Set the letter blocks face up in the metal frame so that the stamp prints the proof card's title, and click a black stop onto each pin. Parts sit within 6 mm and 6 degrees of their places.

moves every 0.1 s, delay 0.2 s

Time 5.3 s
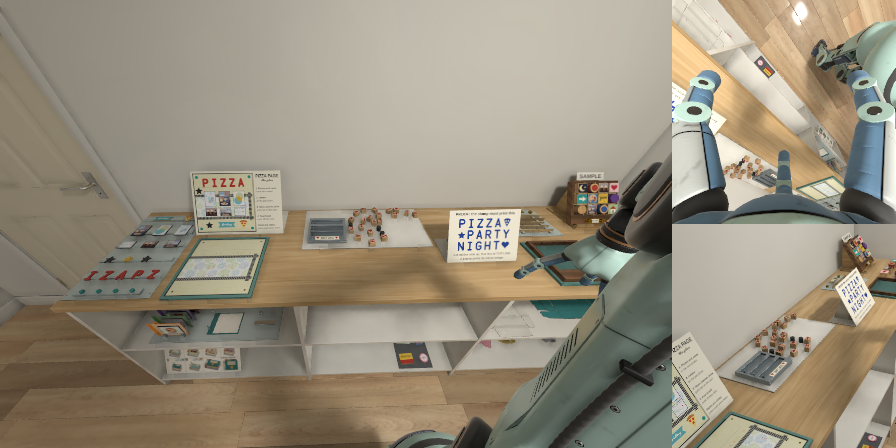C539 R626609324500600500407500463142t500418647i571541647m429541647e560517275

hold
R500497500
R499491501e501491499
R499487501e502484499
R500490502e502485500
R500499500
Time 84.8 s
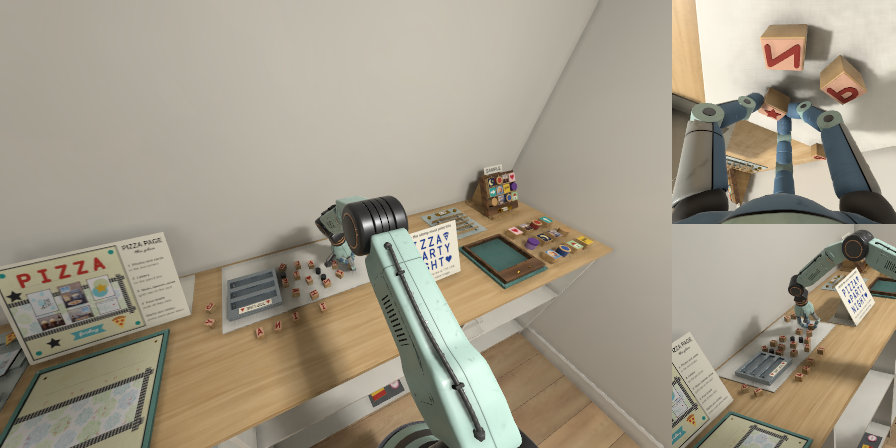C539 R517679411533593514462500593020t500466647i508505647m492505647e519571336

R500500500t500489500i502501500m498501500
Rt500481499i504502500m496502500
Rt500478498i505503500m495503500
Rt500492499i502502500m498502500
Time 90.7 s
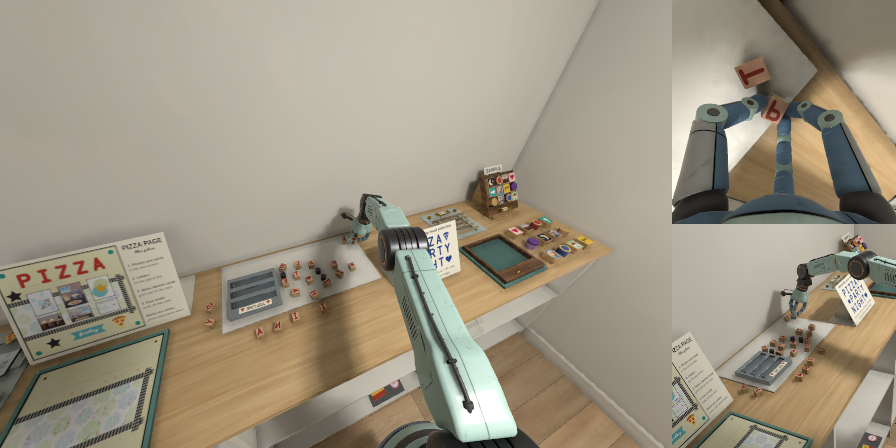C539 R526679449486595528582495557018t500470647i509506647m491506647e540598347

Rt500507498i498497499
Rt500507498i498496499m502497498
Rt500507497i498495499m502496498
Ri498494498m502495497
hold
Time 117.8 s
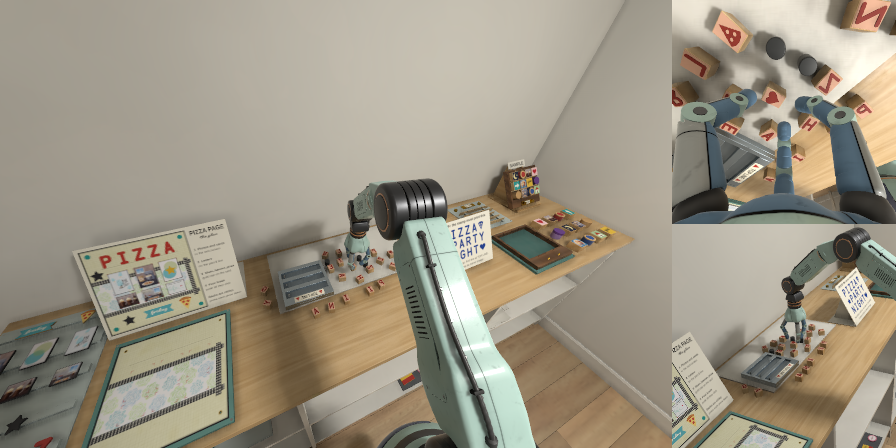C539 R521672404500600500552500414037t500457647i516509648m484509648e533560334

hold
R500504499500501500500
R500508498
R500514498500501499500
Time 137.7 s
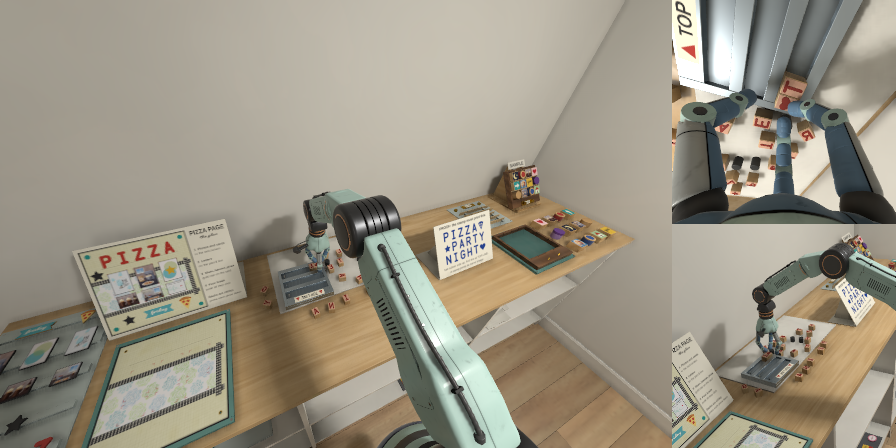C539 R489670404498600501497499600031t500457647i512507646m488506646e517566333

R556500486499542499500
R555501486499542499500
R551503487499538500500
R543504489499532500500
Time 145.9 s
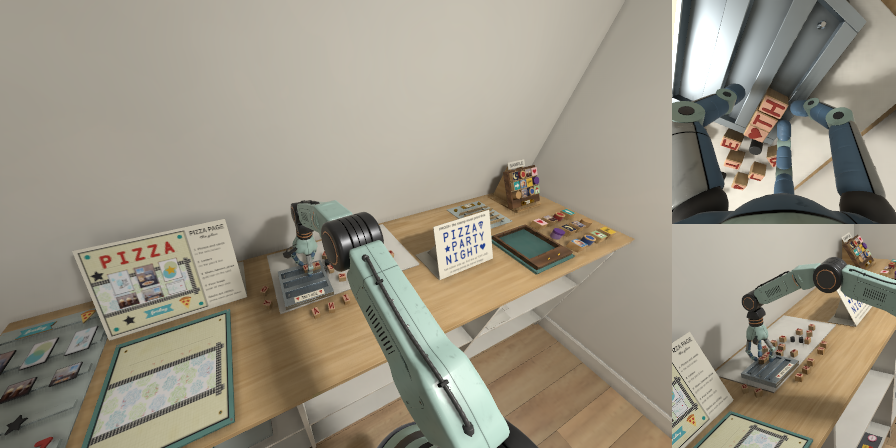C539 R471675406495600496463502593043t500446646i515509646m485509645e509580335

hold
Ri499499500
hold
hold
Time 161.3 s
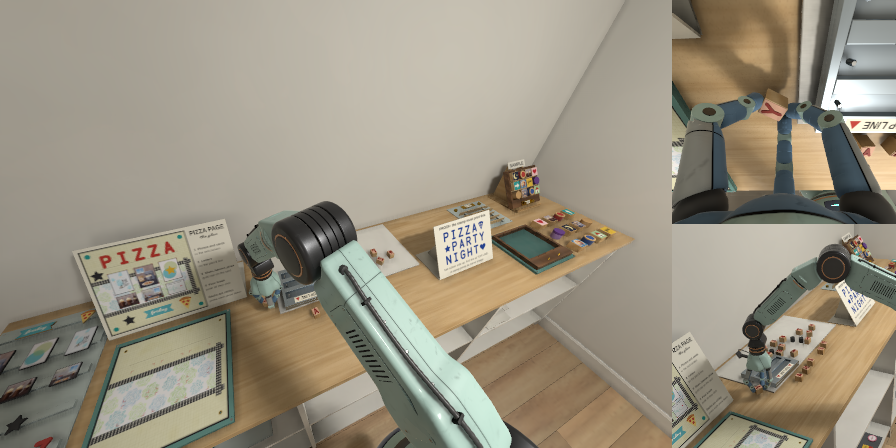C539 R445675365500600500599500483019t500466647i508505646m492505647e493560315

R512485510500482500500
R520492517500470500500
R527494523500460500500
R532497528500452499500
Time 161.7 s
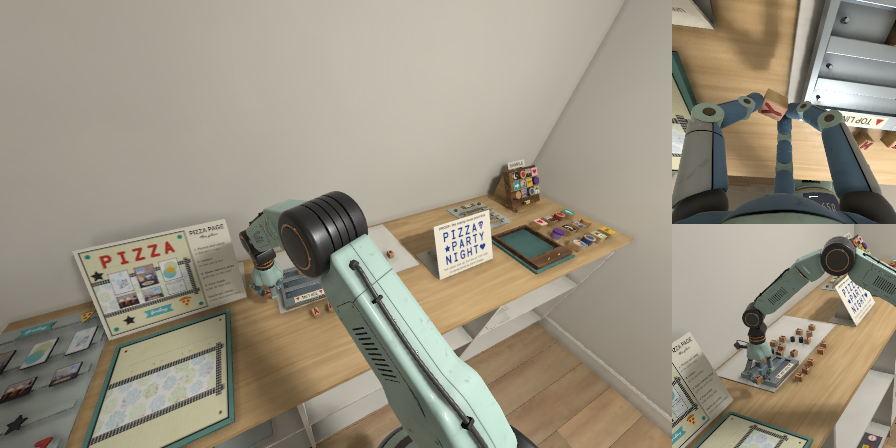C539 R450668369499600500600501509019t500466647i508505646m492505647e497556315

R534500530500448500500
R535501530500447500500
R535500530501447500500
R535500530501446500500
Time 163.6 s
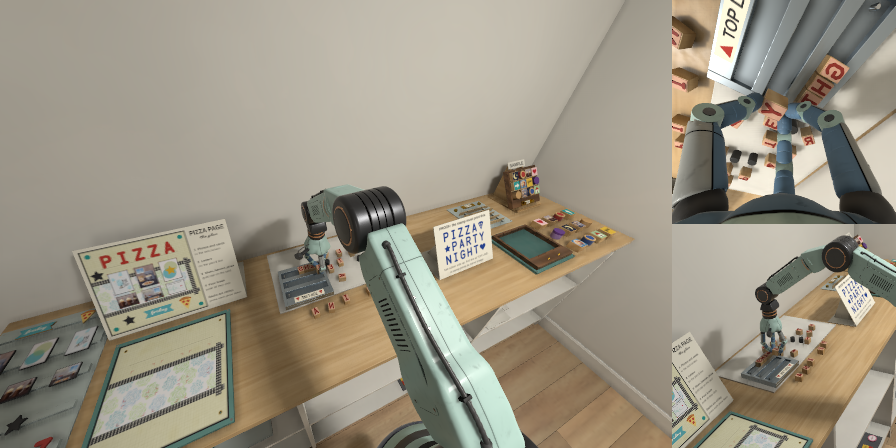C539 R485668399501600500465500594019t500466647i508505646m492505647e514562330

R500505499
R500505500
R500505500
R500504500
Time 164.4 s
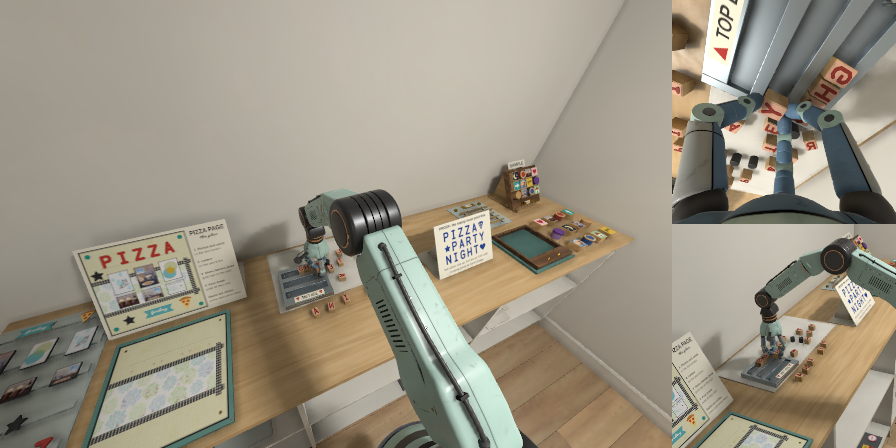C539 R485672399503600501466500594019t500466647i508505646m492505647e513564330

R500504500
R500504500
R501505501
R502505501
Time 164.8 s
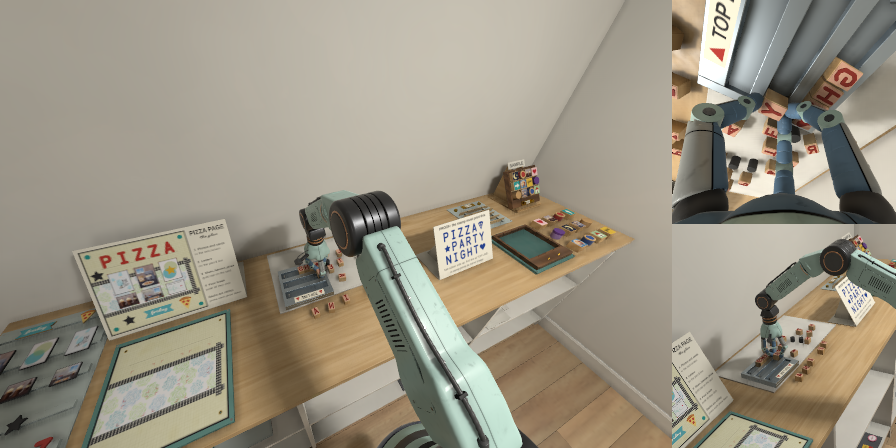C539 R485674399503600501466500594019t500466647i508505646m492505647e513565331

hold
R501501500
hold
hold
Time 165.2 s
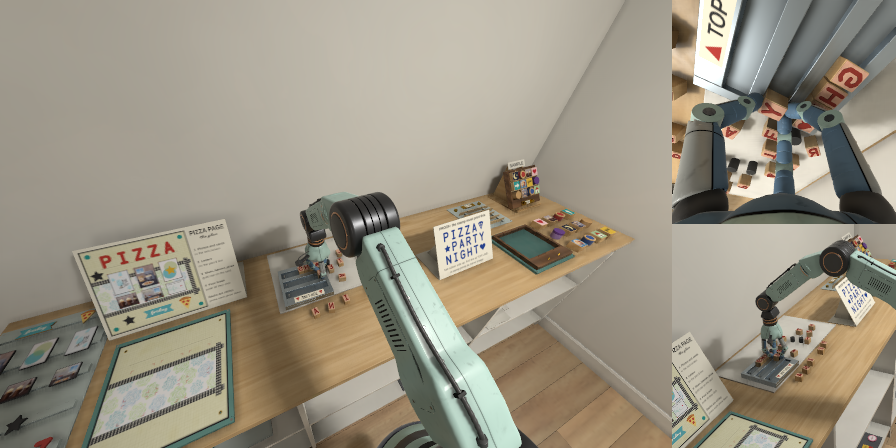C539 R486675399503600501466500594019t500466647i508505646m492505647e513566331

Rt500493500i504502500m496502500
Rt500482499i507504500m493504500
Rt500478498i509505500m491505500
Rt500490499i505503500m496503500
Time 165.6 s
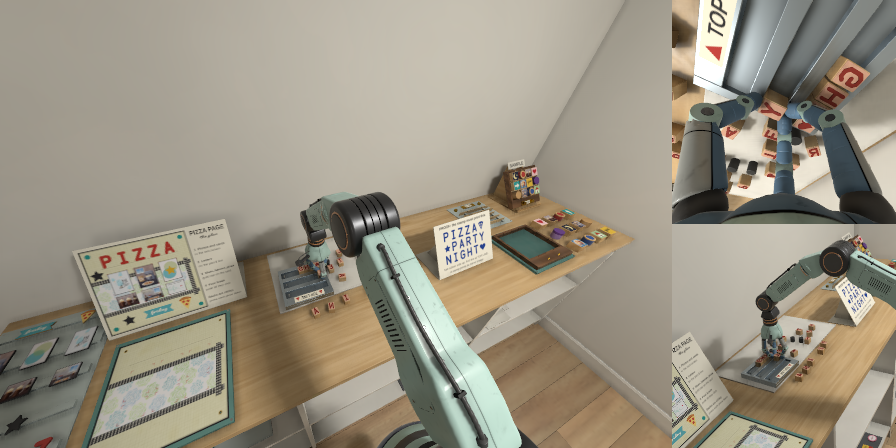C539 R486675399503600501466500594028t500458647i511506645m490506647e513566331

Rt500504500i502503501m501500500
Rt500509501i498502502m503498500
Rt500508501i495501502m503498500
Ri492500501
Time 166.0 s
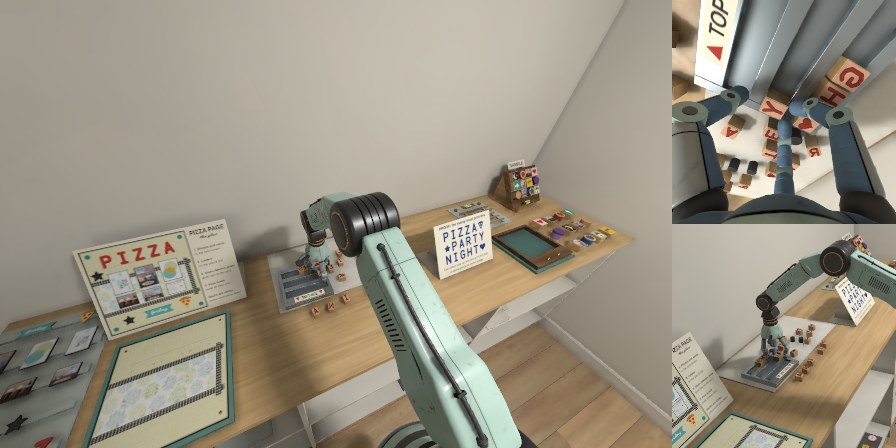C539 R486675399503600501466500594037t500452646i514507645m487509647e513566331

Ri491500500
Ri493499499
Ri498500499
Ri504500499
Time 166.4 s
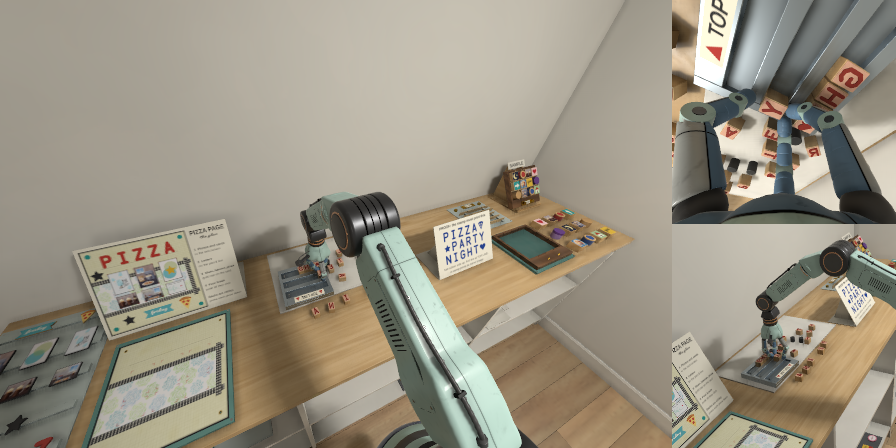C539 R486675399503600501466500594028t500456647i505507646m489507647e513566331

Ri506500500
R500494500i506500501
R501488501
R507487508
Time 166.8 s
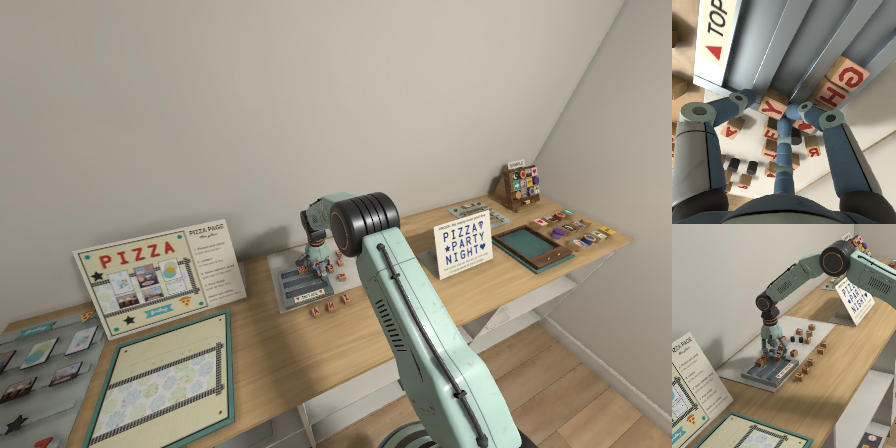C539 R486675399503600501466500594030t500456647i510506646m489507647e513566331

R515490517501500500500
R526494527501501501500
R535496536501501501500
R540499543502501501500
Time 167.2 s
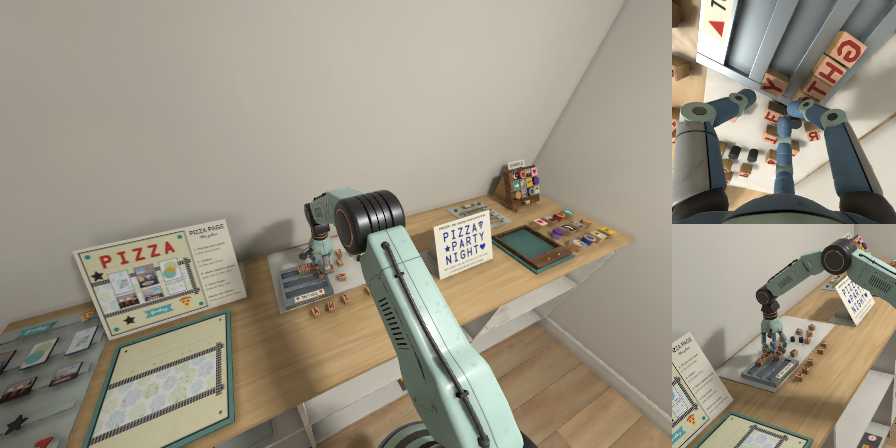C539 R492670406503600502467499594031t500456647i511506646m489507647e517566333

R541501545502500502500
R540502542502500502500
R534504535502501501500
R525506526
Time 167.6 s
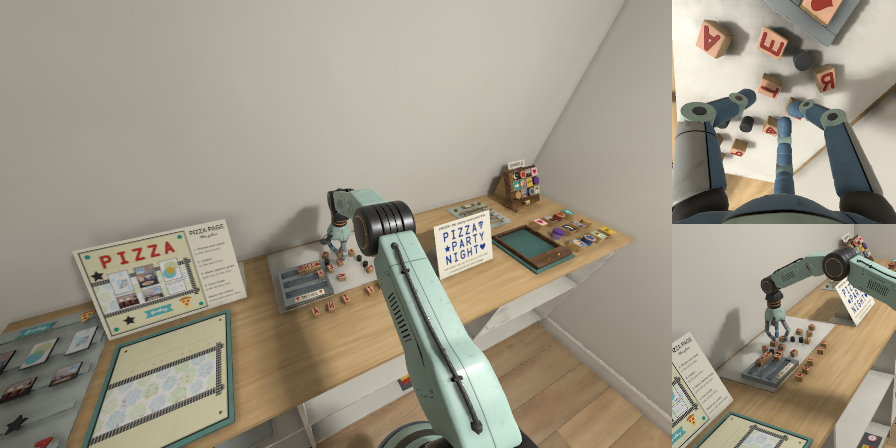C539 R510670424500600504467497594031t500456647i511506646m489507647e527579341

R516507518
R507504509501500500500
R503502503
hold
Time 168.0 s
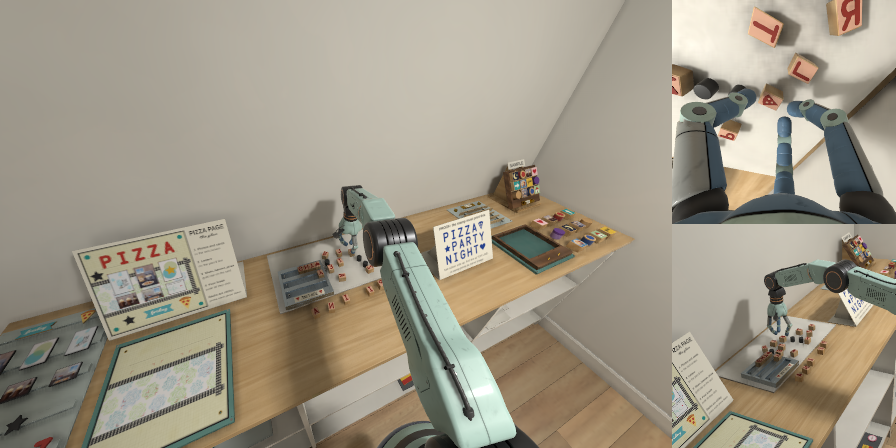C539 R517672432500600505468496595031t500456647i511506646m489507647e531591345

hold
hold
R501504500
R502508500
R502512500
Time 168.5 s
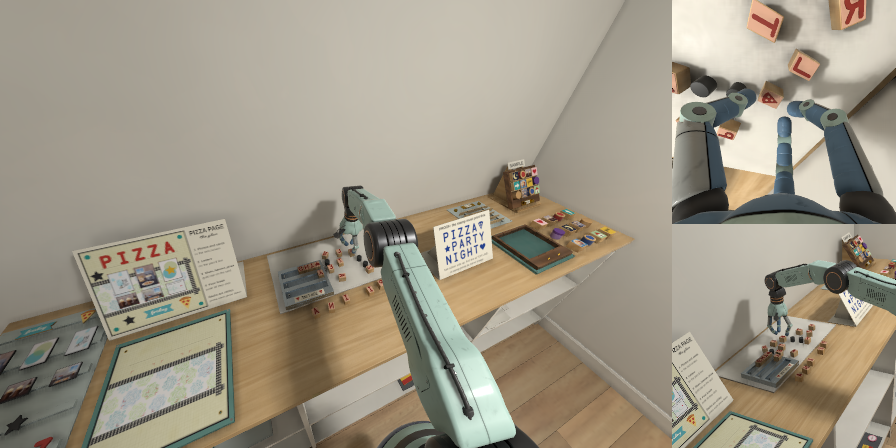C539 R518672432500600505468495595031t500456647i511506646m489507647e531591345

R501514500
R500512500
R500507500
R500503500
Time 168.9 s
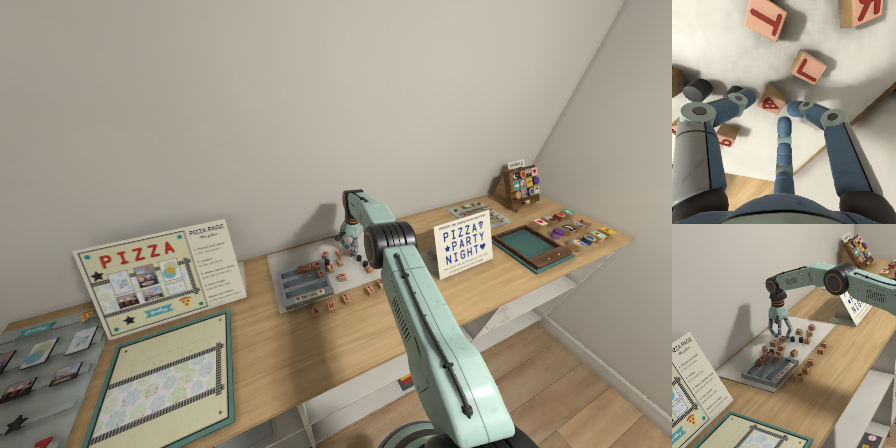C539 R518677432500600505468495595031t500456647i511506646m489507647e531593346

hold
hold
Rt500510500i497499500m503498500
hold
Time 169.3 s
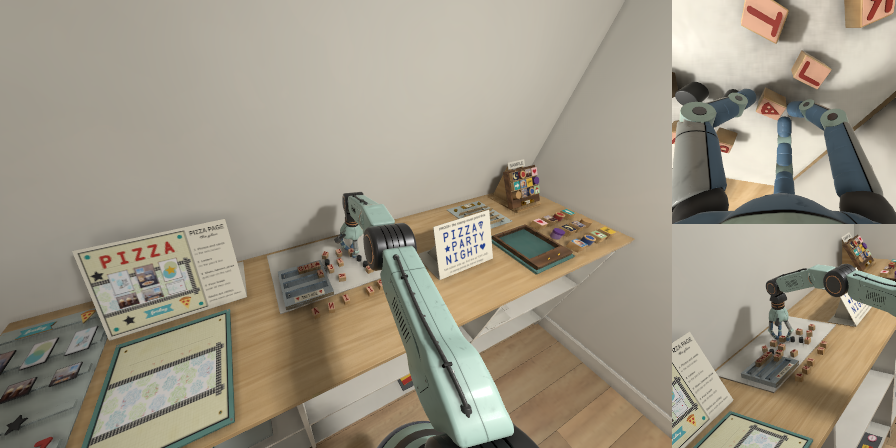C539 R518679432500600505468495595031t500456647i511506646m489507647e531594346

hold
Ri499499500m501498500
Rt500504500i498498500m502497499
Rt500506499i498496500m502496498
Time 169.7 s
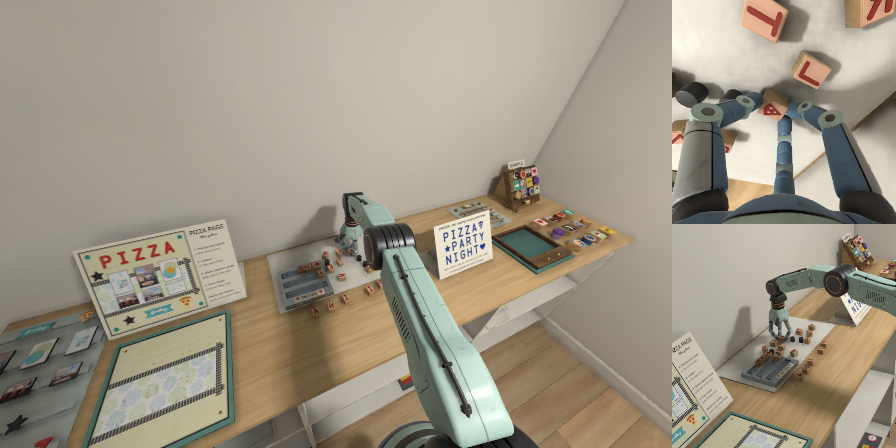C539 R518679432500600505468495595023t500464647i509506647m491506647e531594346

Rt500507498i498495499m503495497
Rt500508498m503494497
Rt500509497i498495498m502494497
Rt500510496i498495497m502493497
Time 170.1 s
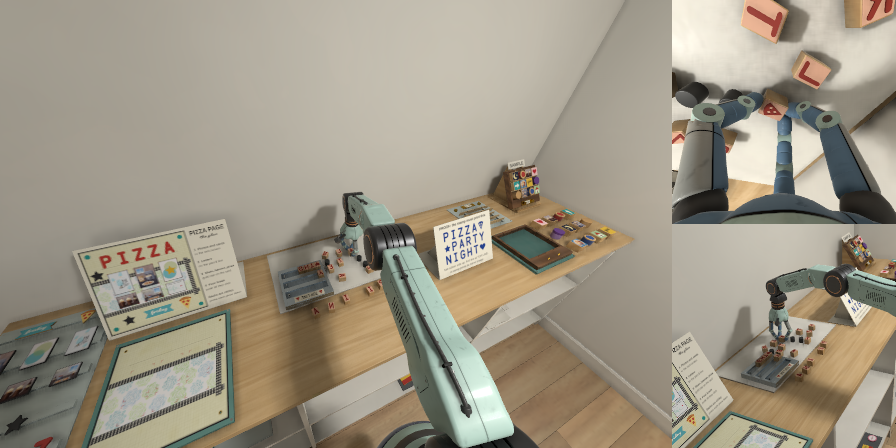C539 R518679432500600505468495595020t500465647i508505647m492505646e531594346

hold
hold
R500494500
R500487500
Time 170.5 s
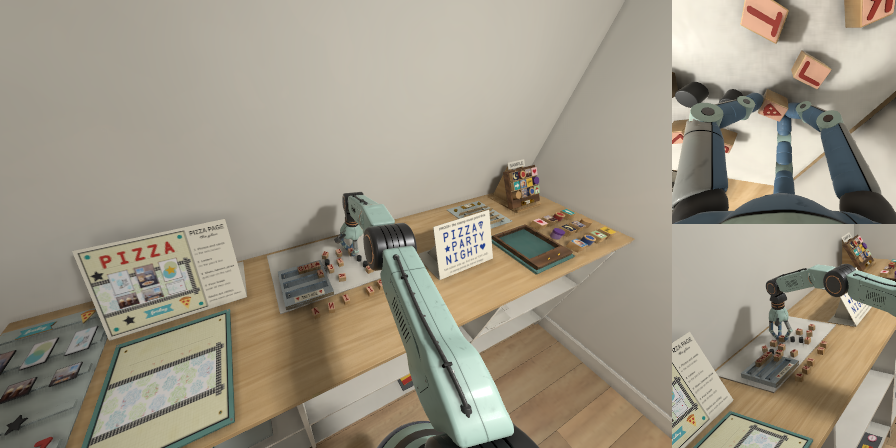C539 R518679432500600505468495595020t500466646i508505646m492505646e531594346

R500481500
R499478499
R495481492
R489486483
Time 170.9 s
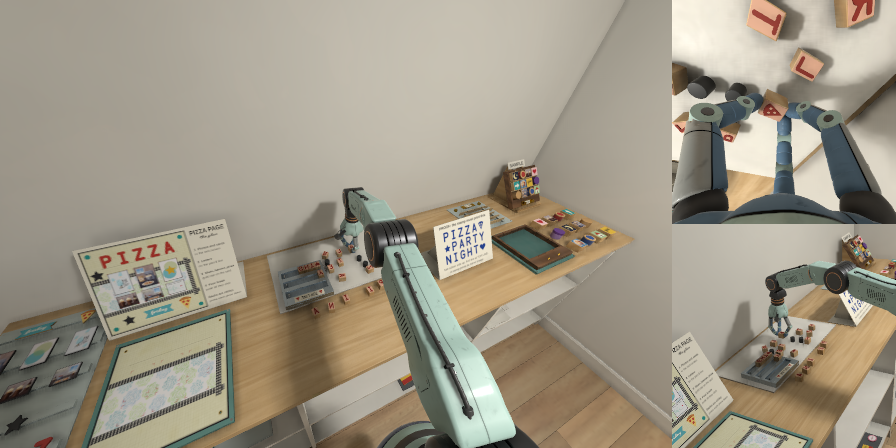C539 R518672432500600505468495595020t500466646i508505646m492505646e531590345

R482490471
R476494463499499500500
R472497457
R470499453500499500500
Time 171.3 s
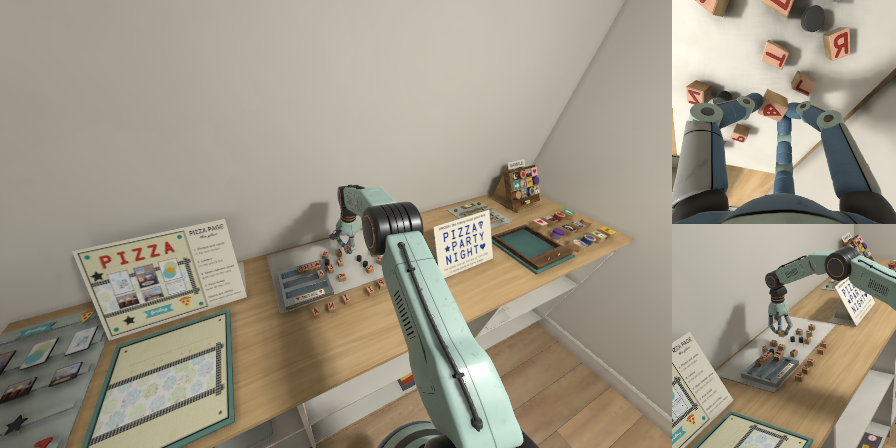C539 R511667421500600505468495594020t500466646i508505646m492505646e528572339

R470499452500499500500
R470499452499499500500
R473501457
R477502464
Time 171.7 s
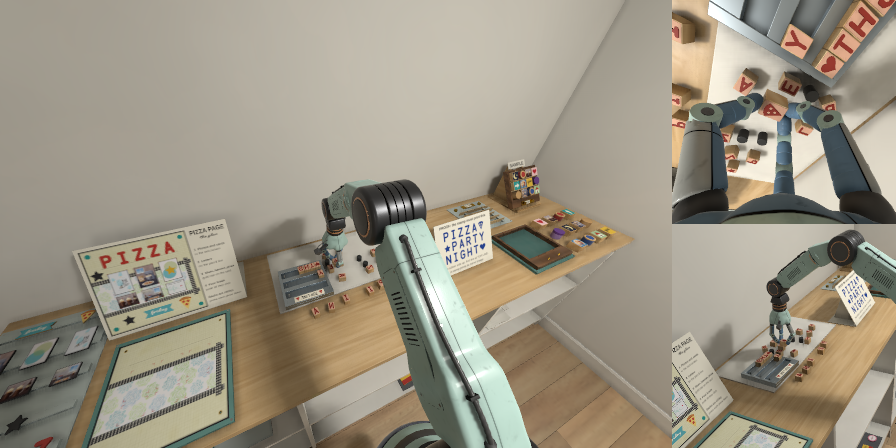C539 R499667403500600506466494594020t500466646i508505646m492505646e523559331

R482502473
R489501483499499500500
R495501491
R498500497
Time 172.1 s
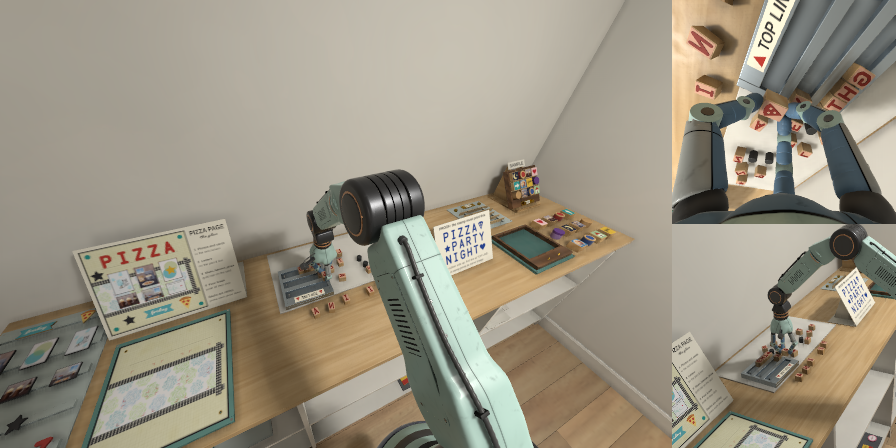C539 R490668389500600505465495594020t500466646i508505646m492505646e517551323

hold
hold
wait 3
R500502500500501501500
R501504501500502502500
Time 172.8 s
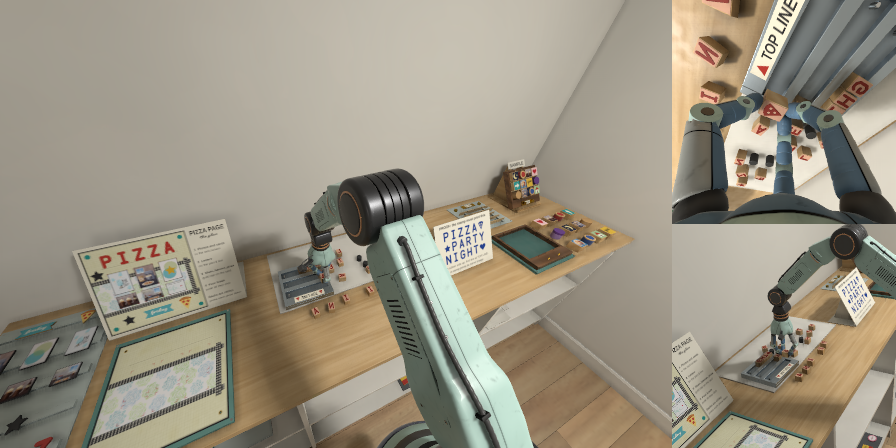C539 R489668388500600505465496594020t500466646i508505646m492505646e517551323

R501505501
R500505500
R500505500
R500506500
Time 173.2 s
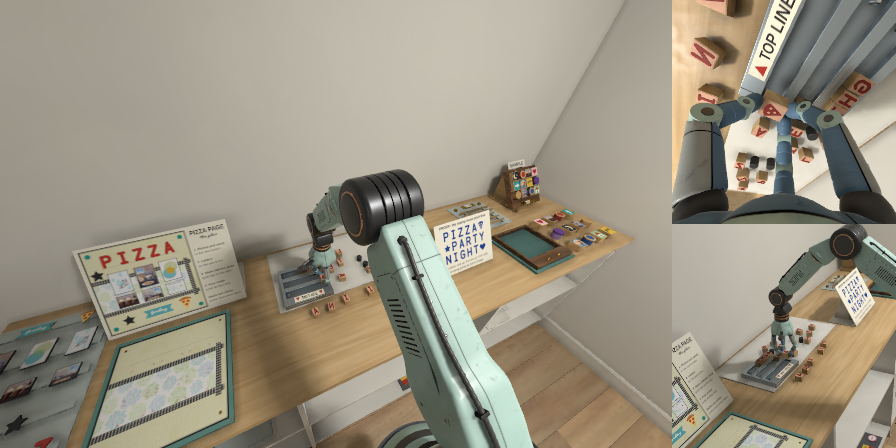C539 R489670388498600505467495594020t500466646i508505646m492505646e517552323

R500506500
R500505500
R500505500
R500505500
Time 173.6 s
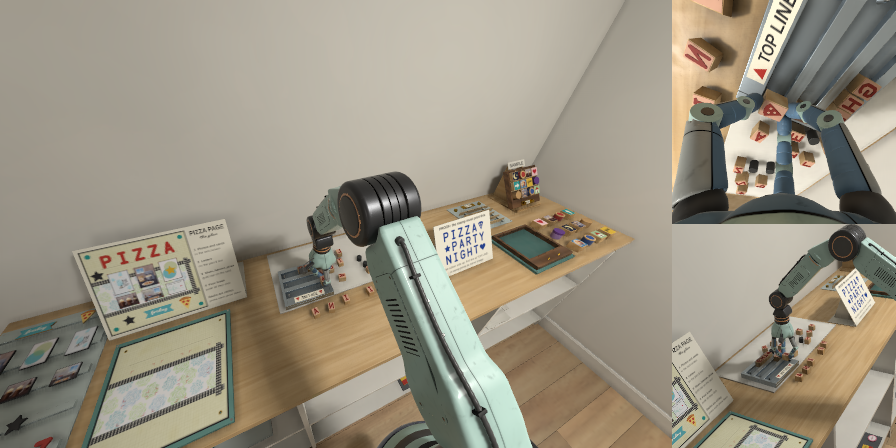C539 R489672388498600505467495594020t500466646i508505646m492505646e517553324

R500505500
R500505500
R500504500
R501503500
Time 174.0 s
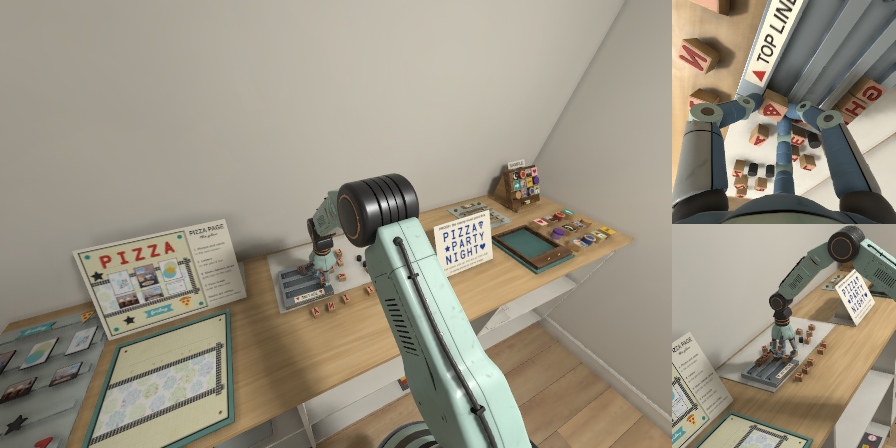C539 R489674388498600505467495594020t500466646i508505646m492505646e516554325

R502502500
R501502501
R501501501
hold
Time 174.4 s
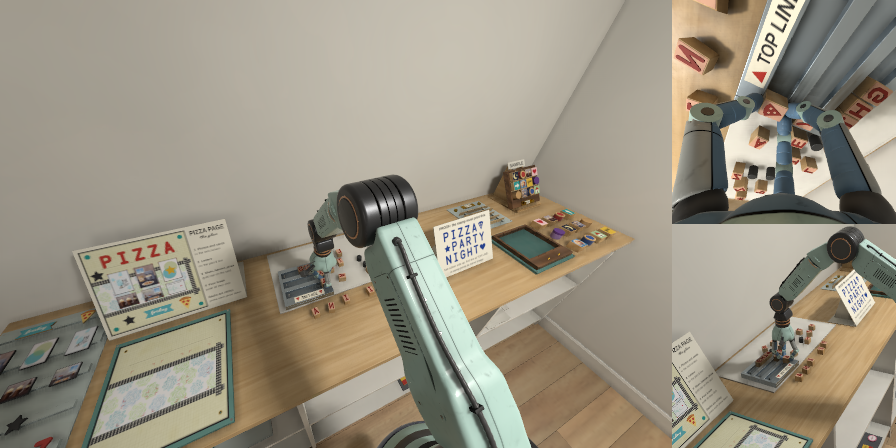C539 R490675388498600505467495594020t500466646i508505646m492505646e516555326

R500500500
hold
hold
Rt500488500i506503500m494503500
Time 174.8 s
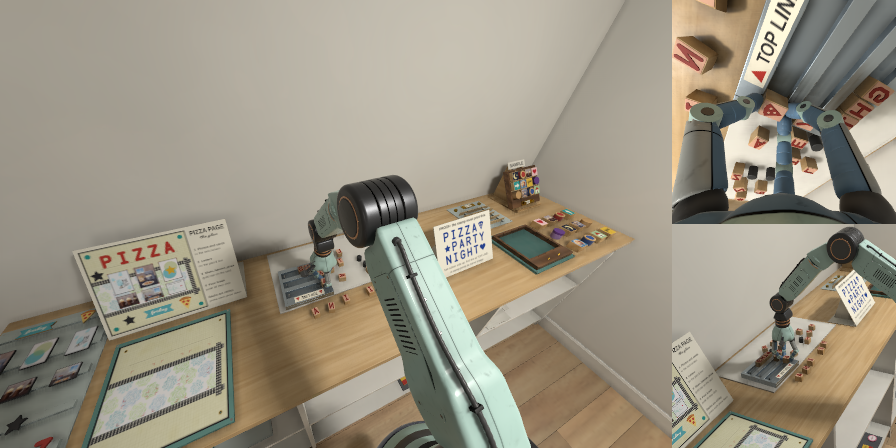C539 R490675388498600505467495594020t500466646i508505646m492505646e516555326

Rt500481499i509505499m491505499
Rt500478498
Rt500494500i503502501m497502501
Rt500507501i498499501m502499501
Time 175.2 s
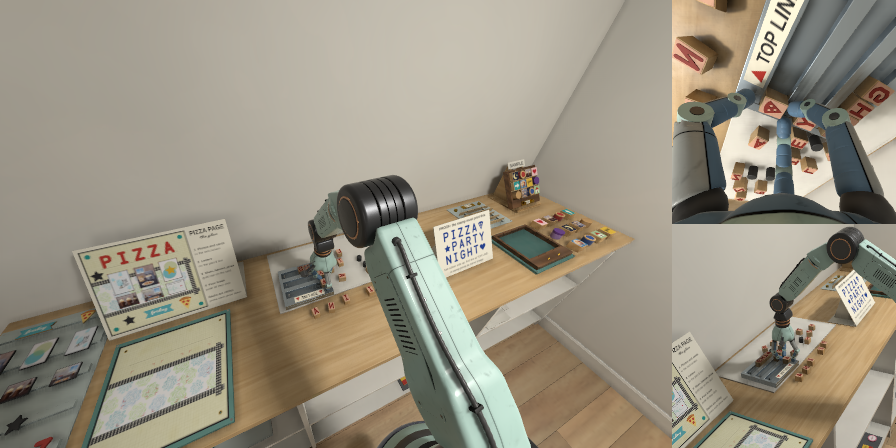C539 R490675388498600505467495594041t500448645i515508645m485509645e516555326

Rt500511502i496498501m504498501
Rt500508501
hold
Rt500501500m501499500
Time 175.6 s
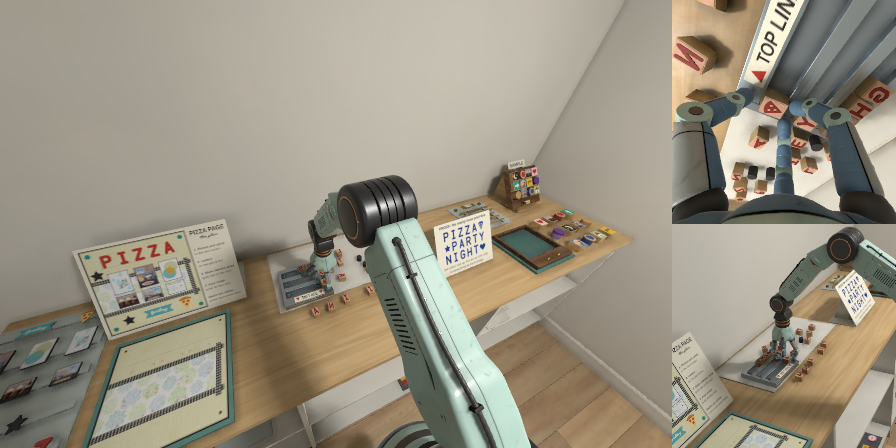C539 R490675388498600505467495594035t500455646i513508647m487508646e516555326

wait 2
R500493500
R502487500
R510488498
R521493497499499500500
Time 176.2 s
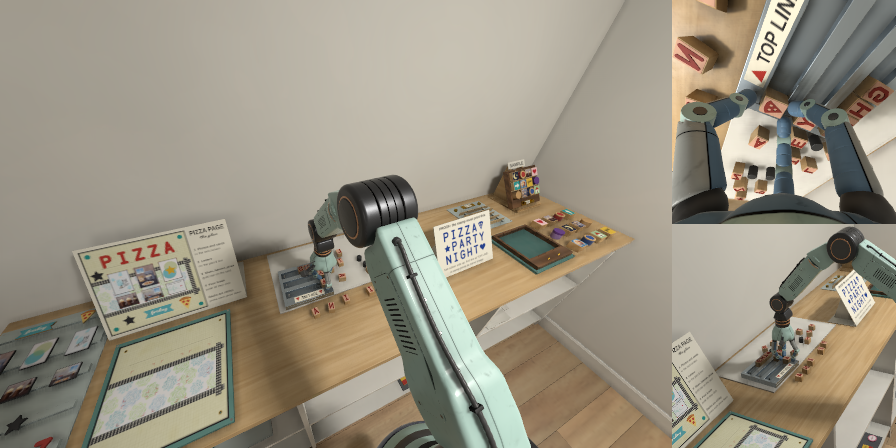C539 R490674388498600505467495594031t500457647i512507647m488507646e517554325

R535496497
R547498495498499499500
R554499494498499499500
R556501494498498499500
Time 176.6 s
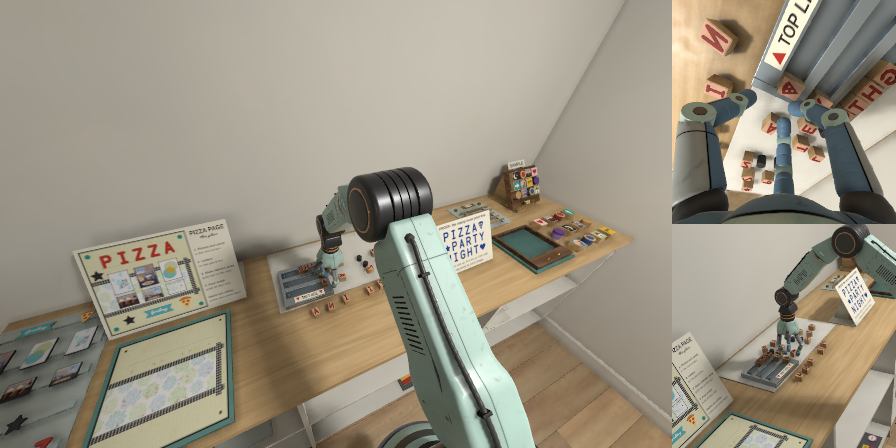C539 R502671387498600504466496594031t500457647i512507647m488507646e524549324

R553504494
R547508495498499499500
R534510496
R521510497499499499500
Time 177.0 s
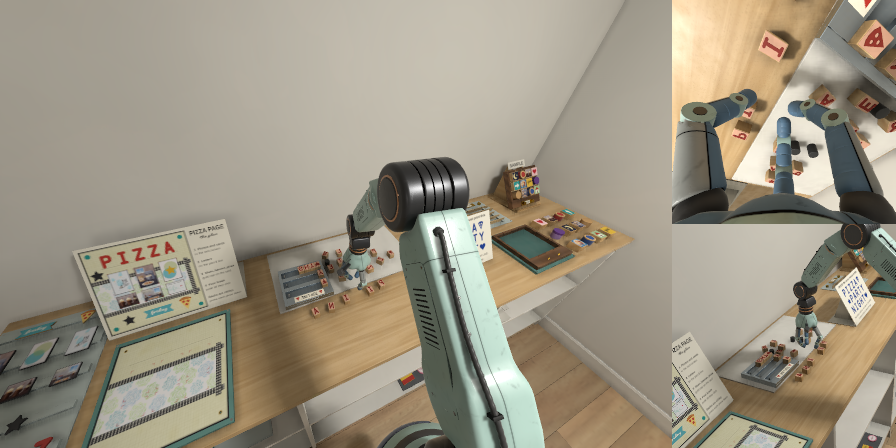C539 R524672384499600502464498593031t500457647i512507647m488507646e535546324

R511507499
R504503500
hold
hold
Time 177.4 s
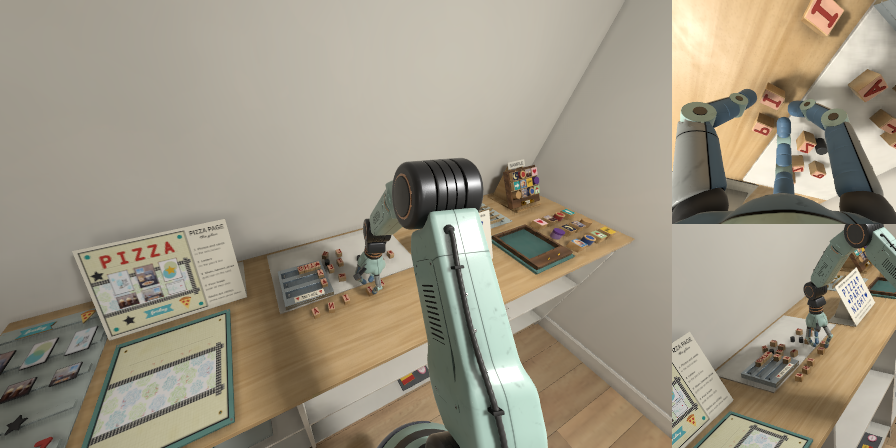C539 R533675383499600500463500593031t500457647i512507647m488507646e538547326

hold
R500503500
R500508501500500499500
R500511501
R500512500
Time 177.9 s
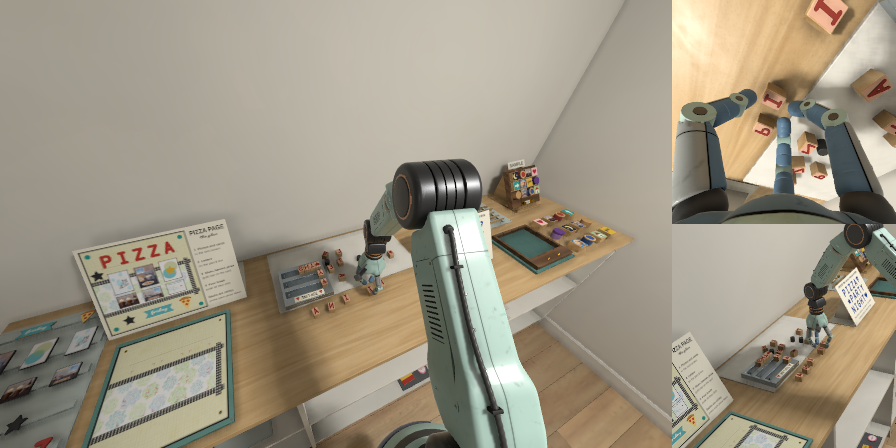C539 R533677383500600500463500593031t500457647i512507647m488507646e537548327

R500510500
R500506500
hold
R500501500
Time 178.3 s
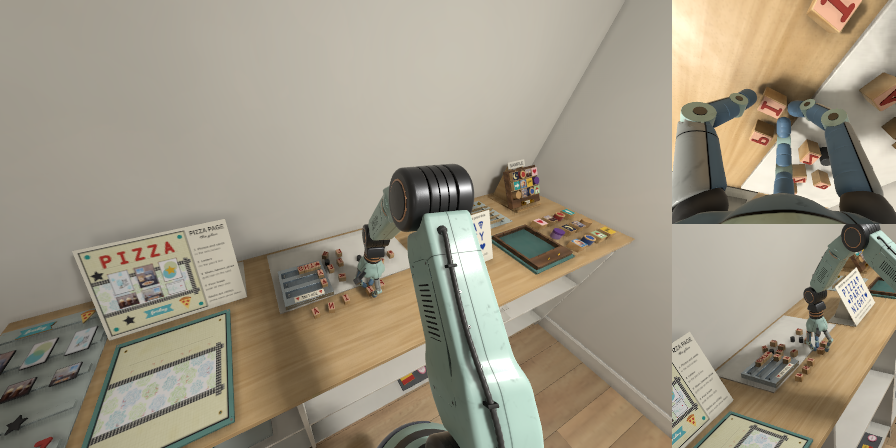C539 R533681383500600500463500593031t500457647i512507647m488507646e537551328

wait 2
Rt500509500i497498500m503498500
hold
Ri497498500
Rt500503500m502499500
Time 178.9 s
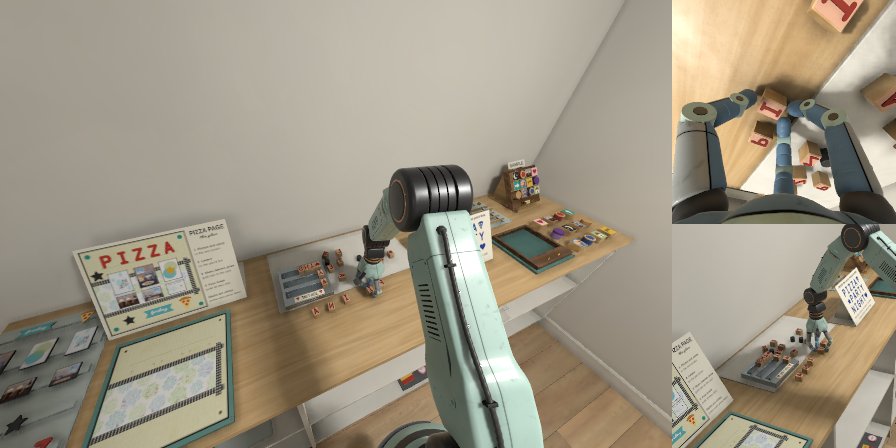C539 R533681383500600500463500593029t500459647i512507647m489506646e537551329

Rt500505500i497498500m503498500
Rt500507499i497498499m504497499
Rt500508498i496497498m505496499
Rt500509497i497496497m504495498
Ri497495497
